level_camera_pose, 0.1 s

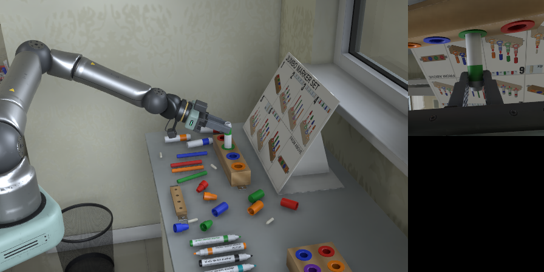R 51 649 1323, 92 38 -5, 5 0 100, 20. Base. Camera 763, -1 46 89, 100 2 0
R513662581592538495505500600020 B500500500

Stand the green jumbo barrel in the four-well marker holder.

R513663581592538495505500600000
